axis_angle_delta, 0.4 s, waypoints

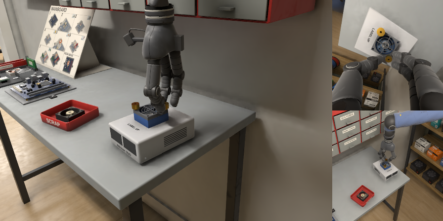R 653 -597 874, 1 0 -100, 100 -2 1, 22, tips 0 -23 176, 15 22 178, -15 21 178. Base. Camera 96 -845 1140, 83 36 -43, 38 -92 -5

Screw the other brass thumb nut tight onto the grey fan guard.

position: 0.1 -0.2 0.0; rotation: -0.01 -0.01 1.00 32.3; gripper: 2.2; thumb: 0.0 0.0 0.0; index: 0.0 0.1 0.0; middle: 0.0 0.1 0.0
base: 0.0 0.0 0.0
